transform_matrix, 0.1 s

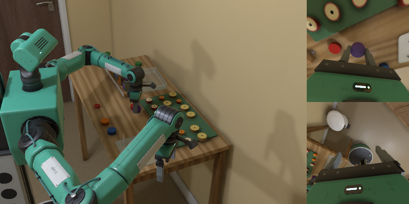R 502 -402 284, 0 0 -100, -56 -83 0, 110. L 511 291 60, 0 0 -100, -36 -93 0, 44. Base. Camera 263 -1279 1154, 18 81 -55, 98 -21 1
right matrix: 0.831 -0.556 -0.004 0.502 -0.556 -0.831 0.004 -0.402 -0.005 -0.001 -1.000 0.284; gripper: 0.110
left matrix: 0.934 -0.356 -0.003 0.511 -0.356 -0.934 -0.003 0.291 -0.002 0.004 -1.000 0.060; gripper: 0.044
base: 0.000 0.000 0.000

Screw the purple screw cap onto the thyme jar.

right matrix: 0.831 -0.556 -0.003 0.502 -0.556 -0.831 0.004 -0.402 -0.005 -0.002 -1.000 0.285
left matrix: 0.998 -0.059 -0.003 0.509 -0.059 -0.998 -0.004 0.319 -0.003 0.004 -1.000 0.112; gripper: 0.031
